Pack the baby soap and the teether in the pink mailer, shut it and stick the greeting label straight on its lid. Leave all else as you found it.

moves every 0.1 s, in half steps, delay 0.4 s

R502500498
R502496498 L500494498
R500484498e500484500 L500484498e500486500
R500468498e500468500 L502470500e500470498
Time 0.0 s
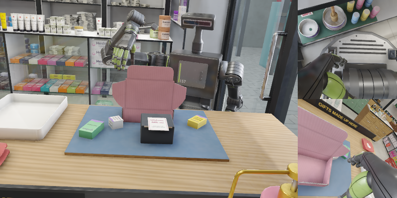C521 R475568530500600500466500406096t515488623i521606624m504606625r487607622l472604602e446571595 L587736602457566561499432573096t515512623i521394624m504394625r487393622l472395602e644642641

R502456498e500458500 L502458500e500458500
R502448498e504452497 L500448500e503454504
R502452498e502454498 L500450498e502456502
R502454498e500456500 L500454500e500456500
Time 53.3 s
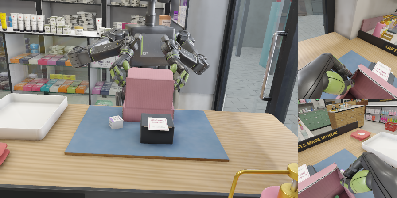C521 R475582510539573444420497441000t518538625i520554627m504552623r488546621l473550609e409572575 L526580509466570437414503551000t519462624i522446627m504450623r488454621l473451609e572578603

R513536522490494501500 L489536526488504500500
R515530518492494501500 L490532519492504501500
R514524514496494501500 L492526513494506501500
R509518507498494500500 L495518507
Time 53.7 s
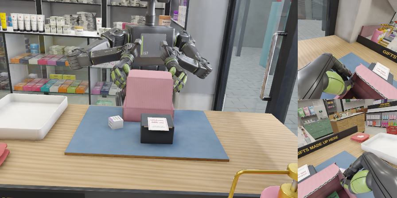C521 R475586517539566435420490441001t517537625i520554627m504552623r488546621l473550609e405576578 L526584516465561429414510550000t518462624i522445627m504451623r488454621l473451609e578586608

R506512503 L498512502
R506508501
hold
hold
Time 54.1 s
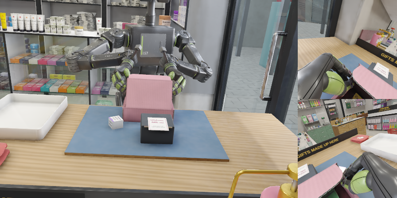C521 R475591521538560430420485442001t516537625i520555627m504552623r488546621l473550609e404579580 L526589520465554423414515549000t517463624i522445627m504451623r488454621l473451609e580593612

Rt498509497i500493498
R508504503t501500500i500501500
Rt500498500i500502501m500502500r500502500l500502500
R508504503t500496499i499508501m500505500r500505500l500505500
R507502505502498500500t499491499i499513499m500512501r499517501l500515501
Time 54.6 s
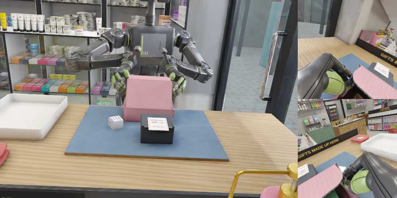C521 R475591521539559430420484442001t515537625i520554627m504552623r488546621l473550609e403579581 L527590521465554423415515550000t516463624i522446627m504451623r488454621l473451609e581593613

R505500509t499479499i499523496m500522502r499527501l500522500
R502498516t499476500i500527495m500526502r500530501l499527500
R499496524t500483500i501520497r501521500l500516500
R501494534i501506500m500510500r501512500l501511499
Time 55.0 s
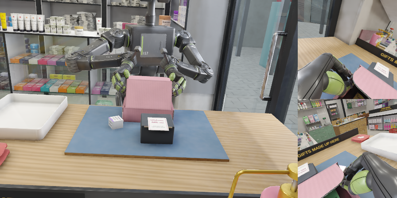C521 R475592521540560431421484441007t516534625i520559628m504554623r488548621l473552609e403579581 L527590520464554424415515550000t516463624i522446627m504451623r488454621l473451609e581593613

R499492538500498502500t500498500i501498502m500504500l501507499e494492501
R484486532503494506500r500502500l500506499
R468476518507488509500
R462470499512480515500
